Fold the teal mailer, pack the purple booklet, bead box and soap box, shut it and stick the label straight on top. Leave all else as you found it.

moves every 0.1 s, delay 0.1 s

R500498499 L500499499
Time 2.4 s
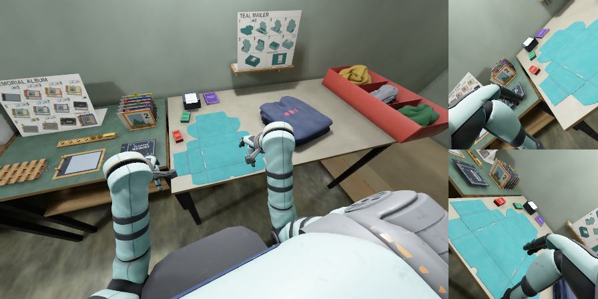C552 R523614337500600500462500593081t513490603i518589604m503590605e549625271 L445613312500600500538500407080t513510603i518411604m503411605e446621240 E478549

Le496500501
Le490500501
hold
hold
hold
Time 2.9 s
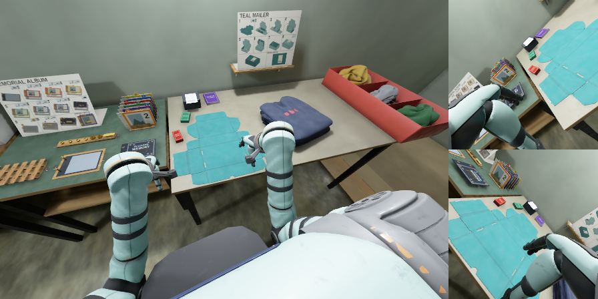C552 R523614337500600500462500593081t513490603i518589604m503590605e549625272 L445613312500600500538500407080t513510603i518411604m503411605e443621240 E478549

hold
B500494498
B501481493
R503500500 L503498500 B501466487
B501454483
B502447481
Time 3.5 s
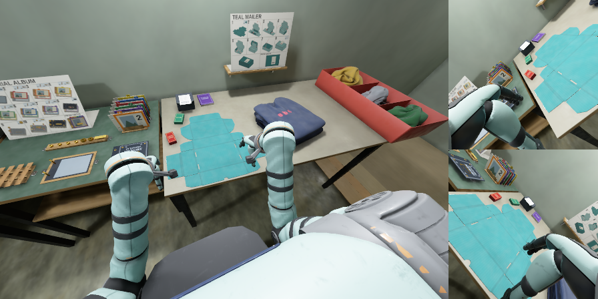C551 R525614337501600500462500593081t513490603i518589604m503590605e553625273 L447613313501600500538500407080t513510603i518411604m503411605e447621242 E478549

B502446480
B501450482
B501458485
B501471489
B500487495
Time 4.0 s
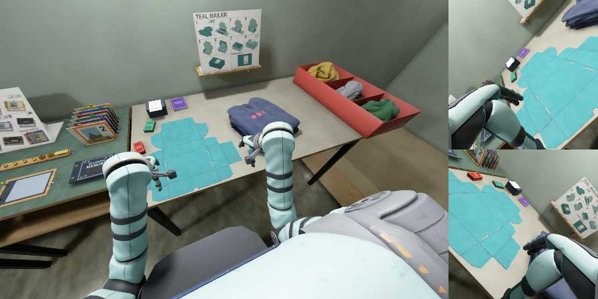C552 R522615336499600499462500593081t513490603i518589604m503590605e547625270 L444613312499600499538500407080t513510603i518411604m503411605e441621239 E478549

hold
hold
hold
hold
hold
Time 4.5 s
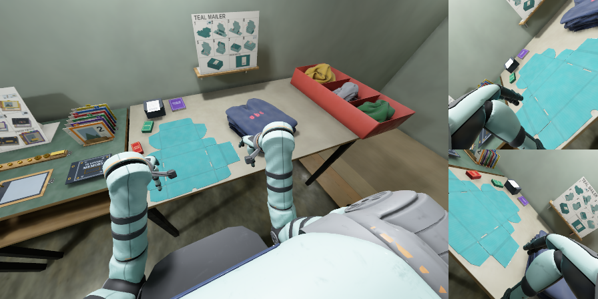C552 R523614337500600500462500593081t513490603i518589604m503590605e550625272 L446613312500600500538500407080t513510603i518411604m503411605e444621241 E478549

hold
hold
hold
E501500
E514502
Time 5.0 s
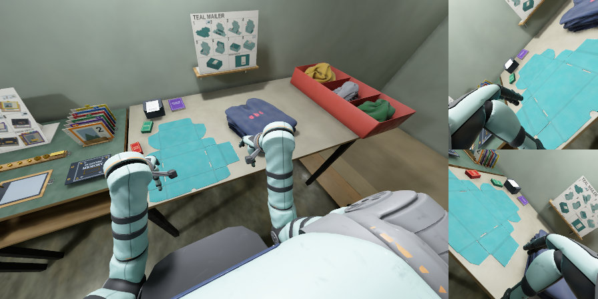C552 R523615337500600500462500593081t513490603i518589604m503590605e549625271 L445613312500600500538500407080t513510603i518411604m503411605e443621240 E478549

E539505
E565509
E576510
E564509
hold
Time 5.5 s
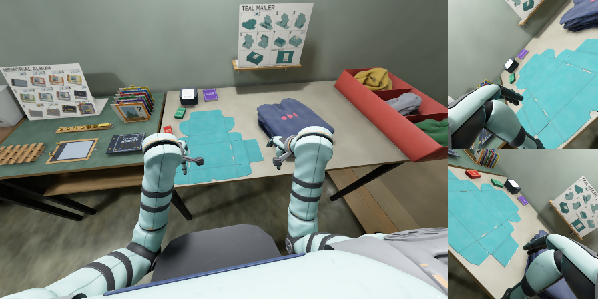C554 R546614329500600500484500599081t513490603i518589604m503590605e557625260 L465613323500600500516500401080t513510603i518411604m503411605e447621253 E491551

hold
hold
hold
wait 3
Lt503499501i500498499
Lt526483502i501492496m500494499
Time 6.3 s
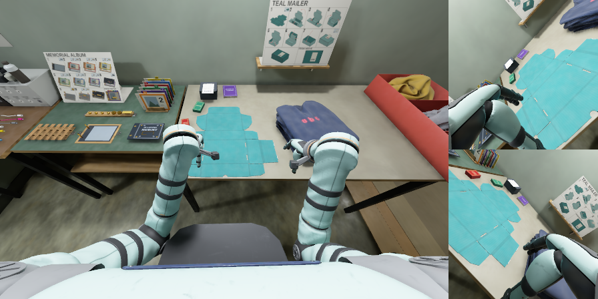C555 R559614323500600500497500600081t513490603i518589604m503590605e560624252 L477612327500600500503500400080t513510603i518411604m503411605e450620260 E499552

Lt547457492i503479488m500485496
Lt547433476i504472481m500470488
Lt519423461i504475480m500471486
Lt493439465m500476485
Li501494494
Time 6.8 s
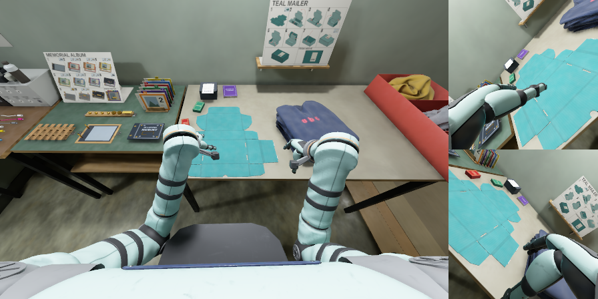C555 R559614323500600500497500600081t513490603i518589604m503590605e560624252 L477612327500600500503500400044t566439578i522385588m503380594e450620260 E499552

Lt487485490m500497497
Lt492497501i501504503m500519513
Lt492507510i502511509m501565515
Lt487513514i503516512m501589484
Lt481516512i502519512m501572453
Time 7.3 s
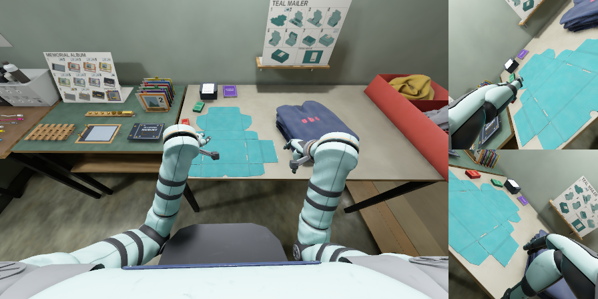C555 R559614323500600500497500600081t513490603i518589604m503590605e560624252 L477612327500600500503500400006t546419570i523389591m504412606e450620260 E499552

Lt483512507i500515509
Lt489505501
Lt496502500i499505502
Lt500503501m500500497
Rt503501501i500502499 Lt500503501
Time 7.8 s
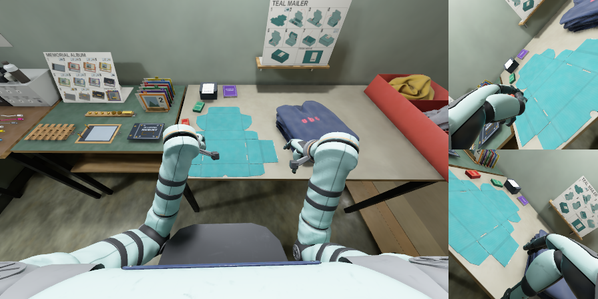C555 R559614323500600500497500600081t513490603i518589604m503590605e560624252 L477612327500600500503500400000t527432578i524407602m504466555e450620260 E499552

Rt526517502i501508496m500506499
Rt547543492i503521488m500515496
Rt547567476i504528481m500529488
Rt520577461i504525480m500529486
Rt491562465i502513488m500524485
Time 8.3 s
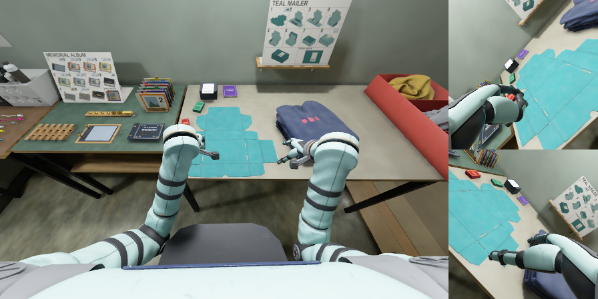C555 R559614323500600500497500600061t564537592i521610593m503611599e560624252 L477612327500600500503500400000t527434579i524408601m504466554e450620260 E499552

Rt481537478m500512490
Rt491512493i501503496m500503497
Rt495500503i501498502m500482512
Rt493492511i502491507m501435515
Rt485487513i502481513m501410484
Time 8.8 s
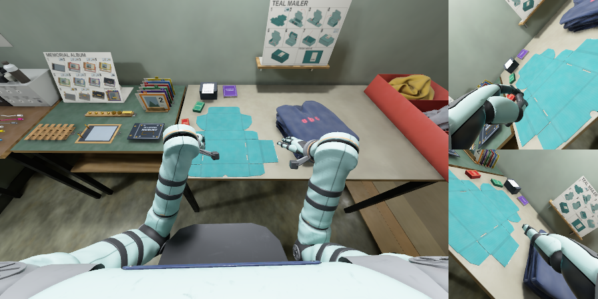C555 R559614323500600500497500600021t551582567i522615588m503618595e560624252 L477612327500600500503500400000t527434579i524408601m504466554e450620260 E499552

Rt479485511i502485510m501428454
Rt483489505i501489506
hold
Ri500498500m500500492
Rt499498501m500500497
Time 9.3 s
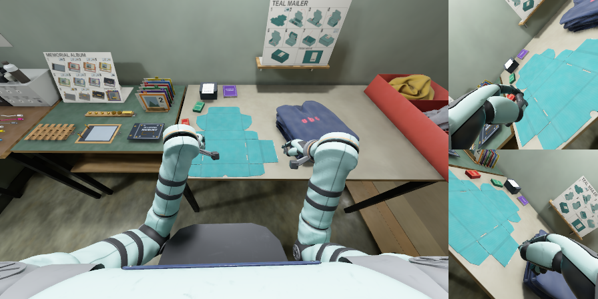C555 R559614323500600500497500600000t528567579i524592603m504534556e560624252 L477612327500600500503500400000t527434579i524408601m504466554e450620260 E499552

Rt500498500i500500499m500500498 L500500500
Rt500499500i500502498 L500504506499503501500
L498512517497508504500
Ri501503498 L493521531494512506500
L485526543493513505500
